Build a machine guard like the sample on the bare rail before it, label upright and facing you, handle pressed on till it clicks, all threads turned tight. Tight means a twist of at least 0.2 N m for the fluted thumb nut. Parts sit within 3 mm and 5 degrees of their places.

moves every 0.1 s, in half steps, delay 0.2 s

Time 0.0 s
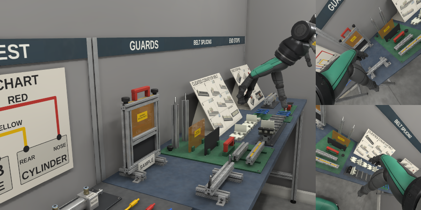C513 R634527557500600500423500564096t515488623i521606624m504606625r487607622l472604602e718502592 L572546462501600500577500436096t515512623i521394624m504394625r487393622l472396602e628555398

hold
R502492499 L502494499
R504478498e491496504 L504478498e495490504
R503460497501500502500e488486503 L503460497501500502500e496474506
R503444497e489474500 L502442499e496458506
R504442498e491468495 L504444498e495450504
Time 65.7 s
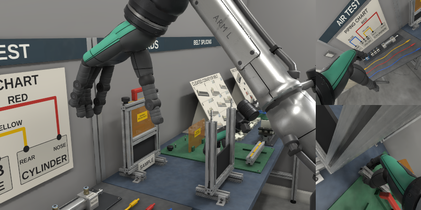C513 R549612513501599512401500514022t515528624i523566626m507565626r490542556l478542551e650538529 L483526356501600500586499448096t515512623i521394624m504394625r487393622l472396602e545538303

Rt500490500i500507500m500508500r500500503l500499503
Rt500488500i500507500r500499504
Rt500488500r500497505l501498506
Rt500492500r500499505l500499504
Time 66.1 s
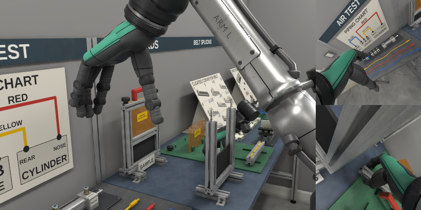C513 R549612513501599512401500514029t515526624i523570626m507569626r490542557l478541551e650539529 L483526356501600500586499448096t515512623i521394624m504394625r487393622l472396602e545538303

Rr500500504l500500503
Rr500501503l500500502
R502502507497500500500t500499501r500500502l501499502
R502500520494502501500r500500502l501500501
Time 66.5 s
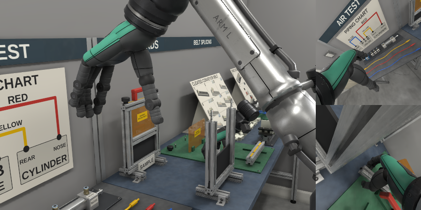C513 R549612513502599512401500514044t515515624i524575626m507574626r490540563l478540557e650539529 L483526356501600500586499448096t515512623i521394624m504394625r487393622l472396602e545538303

R503500531493504502500t500501501l500500501
R504502539492504504500t499502500r500500501l500500501
R505502545490504502500t499503500
R507502546489504501500t499503499i499498499
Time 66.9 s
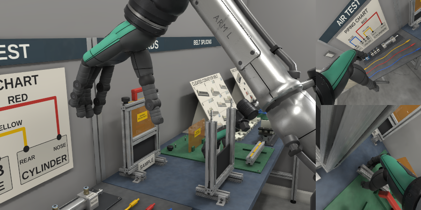C513 R549612515501600509401500515046t516514625i525576626m507574626r490540566l479539559e651538529 L483526356501600500586499448096t515512623i521394624m504394625r487393622l472396602e545538303

R506502541492504501500
R504502537492504501500t500502500
R503500525
R502500514i500501500m500501500
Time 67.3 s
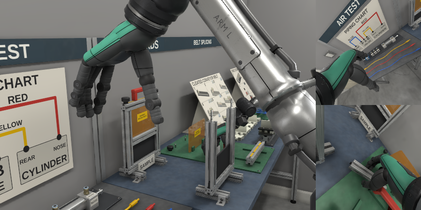C513 R550612523500600503402500517041t515518624i524574625m507574626r490540566l479539560e654537529 L483526356501600500586499448096t515512623i521394624m504394625r487393622l472396602e545538303

R499500504499500502500
hold
hold
Rt500504500i500498501m500497500
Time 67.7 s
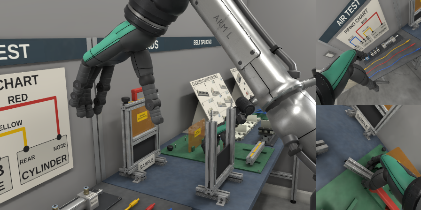C513 R551612526500600500402500518041t515519625i524575625m507575625r490540566l479539560e655537529 L483526356501600500586499448096t515512623i521394624m504394625r487393622l472396602e545538303

Rt500506500i500496501m500495500
Ri500495500m500495500
Rt500506500i500493500m500495500
Rt500505500i500494500m500495500
